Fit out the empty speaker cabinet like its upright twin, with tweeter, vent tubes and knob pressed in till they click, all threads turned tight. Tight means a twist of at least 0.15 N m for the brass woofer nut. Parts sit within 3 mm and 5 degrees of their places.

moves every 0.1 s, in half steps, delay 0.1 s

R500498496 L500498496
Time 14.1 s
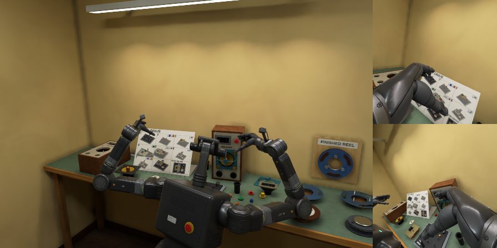C516 R566627600416539538527469591096t515488623i521606624m504606625r487607622l472604602e629689551 L442624664559547566555537425096t515512623i521394624m504394625r487393622l472396602e387678604

R500494496 L500494496
R498486493e500486487 L498486493e497490497
R496476492503500499500e500476478 L496476492503500499500e494480493
R496468492e495470473 L496468492e491470490
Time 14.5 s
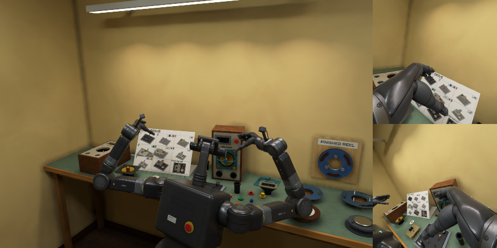C516 R565624600416539538526468591096t515488623i521606624m504606625r487607622l472604602e629686549 L442621664559546566555537425096t515512623i521394624m504394625r487393622l472396602e387676604

R498464495e492464471 L498462493e488460491
R500454496e490456471 L500456496e486450491
R500450496e489450472 L500450496e488444491
R500448496e490448475 L501446496e489442496
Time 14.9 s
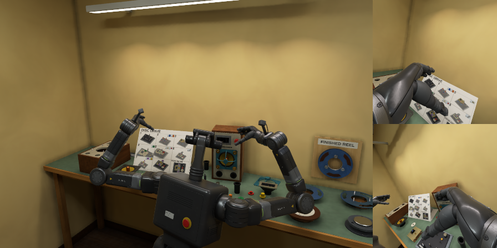C516 R565616599416539538526468591096t515488623i521606624m504606625r487607622l472604602e627680545 L441613663559546566555537425096t515512623i521394624m504394625r487393622l472396602e385669602

R501448496e489448477 L501446496e491444497
R503458497e489458479 L501456498e489454494
R503460499e488462481 L501460498e489456494
R501458498e488458481 L501458498e489454494
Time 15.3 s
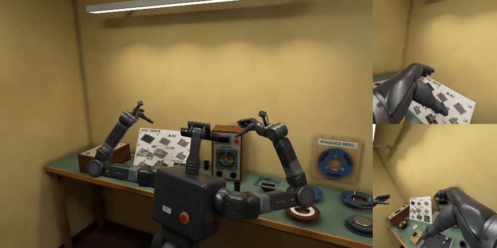C516 R565606599416539538526468591096t515488623i521606624m504606625r487607622l472604602e625669540 L441603662559546566555537425096t515512623i521394624m504394625r487393622l472396602e383657601

R501458498e488456481 L501456498e491452497
R503460499e488460481 L503458499e491452495
R503458499e489458483 L503456499e491452495
R503458499e490458486 L503456499e493452497
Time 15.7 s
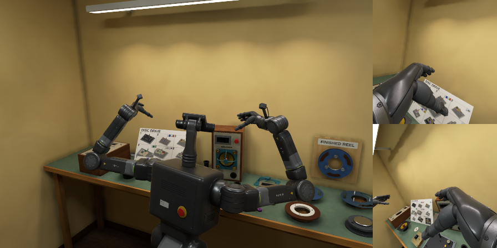C516 R564597599416539538526468591096t515488623i521606624m504606625r487607622l472604602e623660536 L441595663559546566555537425096t515512623i521394624m504394625r487393622l472396602e380647600

R503460499e490458486 L503458499e493456497
R504462500e490460486 L504460500e493456497
R504462500e490460486 L504460500e493456497
R503462499e490458486 L504460500e493456497
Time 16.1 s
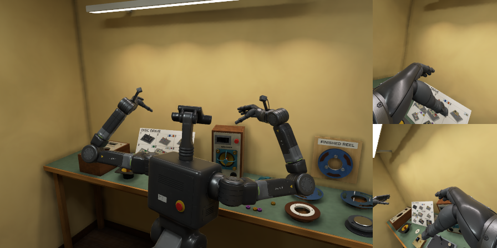C516 R565588599416539538526468591096t515488623i521606624m504606625r487607622l472604602e620649532 L441585663559546566555537425096t515512623i521394624m504394625r487393622l472396602e379635599

R502458501e492456488 L503456499e494452498
R504460501e492458488 L503460499e493456497
R504458501e492456488 L504456501e494454500
R504454500e492452488 L506452502e496448500
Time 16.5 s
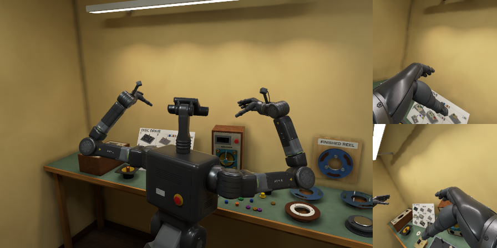C516 R565581599416539538526468591096t515488623i521606624m504606625r487607622l472604602e619643530 L441578663559546566555537425096t515512623i521394624m504394625r487393622l472396602e378628599

R504458500e493454489 L504454501e494450498
R504460501e493456489 L504458500e495454496
R504456501e495452492 L504454500e496450499
R506458500e495454492 L506456500e496452499
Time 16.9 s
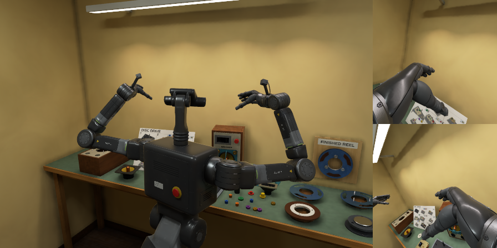C516 R565571599416539538526468591096t515488623i521606624m504606625r487607622l472604602e617633528 L441568663559546566555537425096t515512623i521394624m504394625r487393622l472396602e377617599

R506462500e495458492 L504458501e496454499
R504458500e496454492 L506458502e496452499
R504458501e496454492 L506456502e497452497
R504460501499500502500e496456492 L504458500499500502500e497452497
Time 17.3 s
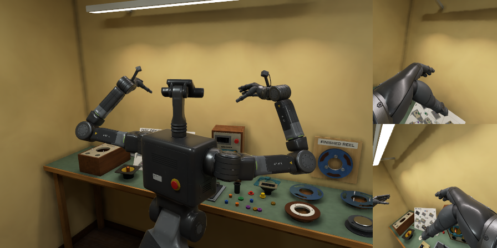C516 R565562599416539538526468591096t515488623i521606624m504606625r487607622l472604602e616623526 L441559663559546566555537425096t515512623i521394624m504394625r487393622l472396602e376607598

R504462501e496458492 L503460499e496454494
R504464500e498458489 L504464500e494454487
R506474500e500468489 L504472500e495464485
R504482500e500478494 L504480500e497474490
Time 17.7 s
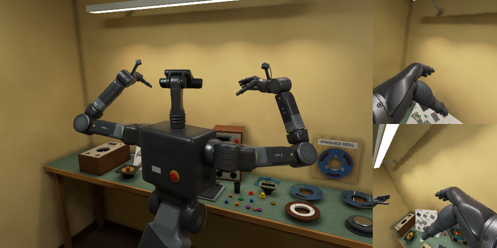C516 R565554600416539538527468591096t515488623i521606624m504606625r487607622l472604602e616613523 L442551664559546566555538425096t515512623i521394624m504394625r487393622l472396602e375595596

R504492500e501490498 L503490499e499488497
R503494499500500500500 Le501494498
L502496501
hold
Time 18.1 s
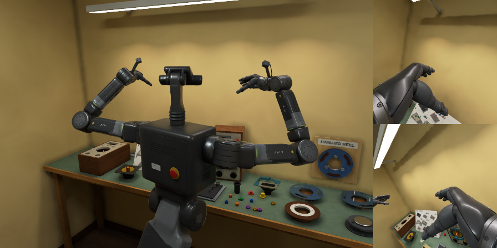C516 R566554600416539538527469591096t515488623i521606624m504606625r487607622l472604602e616611523 L442550664559547566555538425096t515512623i521394624m504394625r487393622l472396602e374594595

hold
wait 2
Li501500500r500511501l500502501
Li502500500m501500500r500542494l502524507
Lm502500500r502564467l506554496
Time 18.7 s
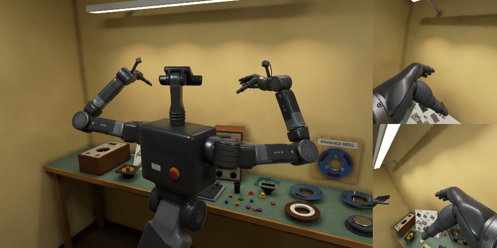C516 R565553600416539538527469591096t515488623i521606624m504606625r487607622l472604602e616611523 L442550664559546566555538425096t515512623i522395624m504394625r487409622l472402605e374594595

Li502500500r503552448l507562468
Lr502525456l504539454
Ll502512462
Lr500500495
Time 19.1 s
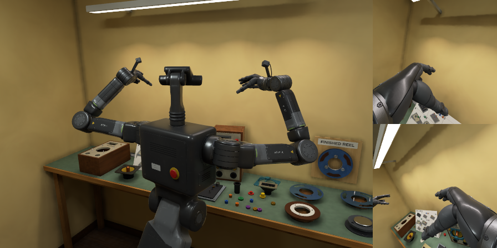C516 R565553600416539538527469591096t515488623i521606624m504606625r487607622l472604602e616611523 L442550664559546566555538425096t515512623i524395624m506394625r490461573l478462570e374594595

Lt500499500i500501500m500501500r500499495l501499494
L509504499499504504500
L518512498496510511500l500500499
L529522498493516519500t500499500m500501500
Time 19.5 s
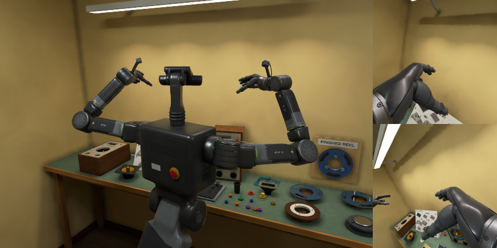C516 R565553600416539538527469591096t515488623i521606624m504606625r487607622l472604602e616611523 L442551664559548565552538424096t515511623i524396624m506395625r490460567l479461560e374594595

L537530499493522523500t500498501i500502501m500503500
L545538500492524527500i500501501m500502500
L552542498492524527500t500498501i500502501m500503500
L563554498491526529500
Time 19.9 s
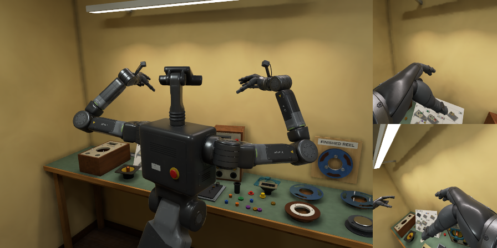C516 R565553600416539538527469591096t515488623i521606624m504606625r487607622l472604602e616611523 L450559663559562552533541415096t515510624i524396625m506397625r490460567l479461560e375594597

L572564497492526527500i500501500m500501500
L579572495493524525500t500498500
L579572495493520523500t500490502i500502500m500505500r500500498l500500499
L581576496493520523500t500498500i500498499m500503500r500500499l501500500
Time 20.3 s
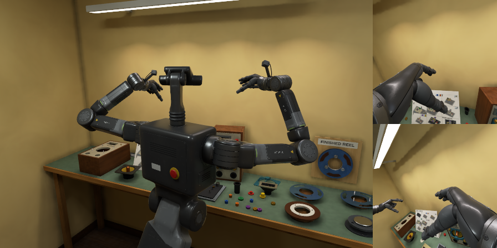C516 R565553600416539538527469591096t515488623i521606624m504606625r487607622l472604602e616611523 L465573662554575538509540409092t515507624i523401626m506398625r490460567l479461560e378593603

L581576496494520521500t500499500i500499499m500503500
L581576494495518519500t500501499i500497498m501501500r500500501l500500501
L579574493493516519500m501502500
L580574491493516519500t500498500m500503500
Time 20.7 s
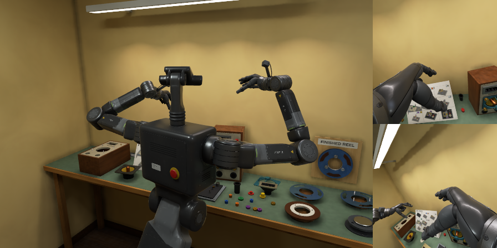C516 R566553600416539538527469591096t515488623i521606624m504606625r487607622l472604602e616611523 L483592661545585527489535407085t515504625i523405627m507402625r490460566l479461560e388596621

L583574490496516518500t500498500i501497498
L581574488496516516500t500495501i501494499m500503500r500500499l501500500e577548569
L580574485496514516500t501477501i500503501m500510500r500500497l501500498e582542561
L578570484496514516500t500498500i500497498m500503500r500500499l501500500
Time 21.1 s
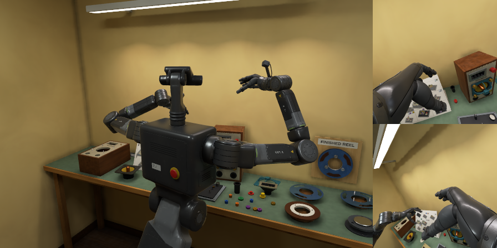C516 R566553600416539538527469591096t515488623i521606624m504606625r487607622l472604602e616611523 L498607659538591519476530408081t515500625i524402627m506405625r490460566l479461560e400604634

L581572483496514516500t500502499i500505499r500500501
L580572481496512516500t499508499i500503498m500498500l500500501
L581572477496512516500m500501500
L582568475495514513500t500497500i500495499m500503500
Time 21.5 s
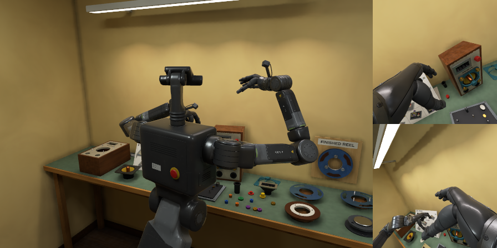C516 R566553600416539538527469591096t515488623i521606624m504606625r487607622l472604602e616611523 L514623656528595513464523410074t515497625i523408626m506408625r490460566l479461560e419614644

L583568473495514513500t501483499i500501501m500510499r500500498l500500498
L581568471497512514500t500500499i500503500m500502500r500500499l501500500
L580566468498512512500t500501499i500503499m500501500l500500501
L580564464498512512500t499505500i500505499r500500501l500500501
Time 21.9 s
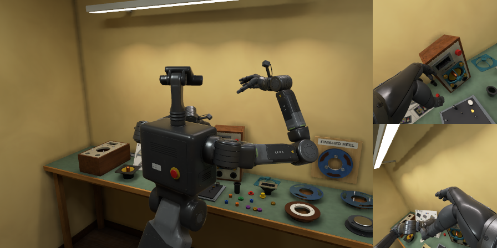C516 R566553600416539538527469591096t515488623i521606624m504606625r487607622l472604602e616611523 L532638650519598508453516413063t515490624i523409626m506414625r490460565l479461559e438623648

L580562462496512511500t500499500i500499499m500501500e585526495
L581562460496510511500i500504500e584522491
L580560457498510512500t500497500i500502500m500502500
L580560457498512512500t501487499i500508500m500506499r500500498l500500498
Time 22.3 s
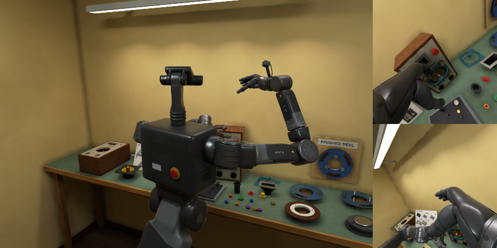C516 R566553600416539538527469591096t515488623i521606624m504606625r487607622l472604602e616611523 L549652642511599503445509417064t515492624i523412625m506414625r490460566l478461560e456629647

L580562457496512511500t500498500i500505500m500503500r500499500l501500500
L572562461497510509500t500494500i500504500m500503500l501500500
L565562464497508507500t499505500m500499500r500500501
L544566474498506506500
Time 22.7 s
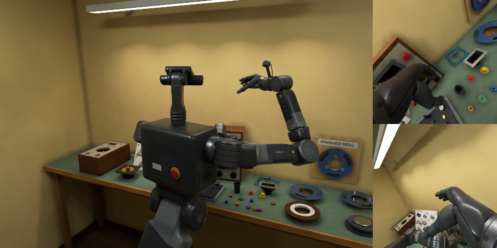C516 R566553600416539538527469591096t515488623i521606624m504606625r487607622l472604602e616611523 L565666634502600500438501422052t515485624i523417625m506418625r490459566l479461559e474634642

L522568487m500499500e515522482
L506566496
L497556501
L496536500
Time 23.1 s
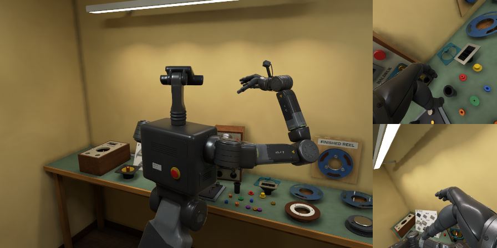C516 R566553600416539538527469591096t515488623i521606624m504606625r487607622l472604602e616611523 L570681631500600499436500423057t515489624i523418625m506417625r490460566l479461559e479640637

L496514500
hold
hold
hold
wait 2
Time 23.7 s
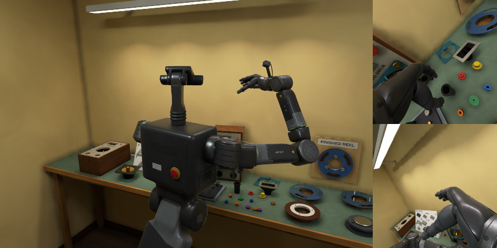C516 R566553600416539538527469591096t515488623i521606624m504606625r487607622l472604602e616611523 L570684631500600499437500423057t515489624i523418625m506417625r490460566l479461559e478641636

L496494499
hold
hold
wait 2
Le499526485
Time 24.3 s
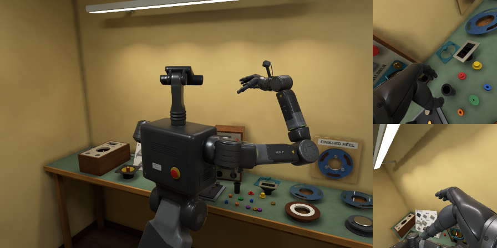C516 R566553600416539538527469591096t515488623i521606624m504606625r487607622l472604602e616611523 L570683631500600499437500423057t515489624i523418625m506417625r490460566l479461559e478641636

Le499550468
Le499560457
Le503558452
Le504558448
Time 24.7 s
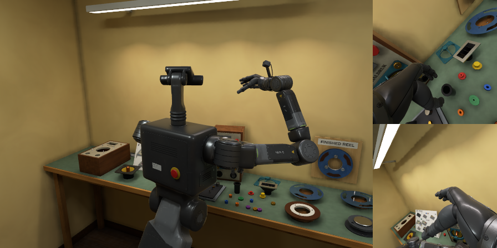C516 R566553600416539538527469591096t515488623i521606624m504606625r487607622l472604602e616611523 L570683631500600499436500423057t515489624i523418625m506417625r490460566l479461559e478649631

Le508552445
Le509548441
Le509534454
L496500499502500501500
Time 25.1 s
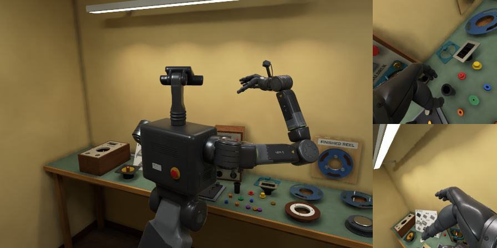C516 R566553600416539538527469591096t515488623i521606624m504606625r487607622l472604602e616611523 L570683631500600499437500423057t515489624i523418625m506417625r490460566l479461559e480662617

L497498501
hold
hold
L499522497
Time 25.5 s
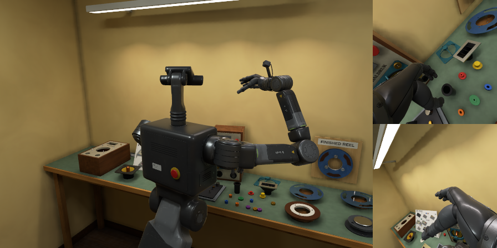C516 R566553600416539538527469591096t515488623i521606624m504606625r487607622l472604602e616611523 L570683631500600500436500423057t515489624i523418625m506417625r490460566l479461559e480662617

L501546496
L501560496
L501556496
L501550498
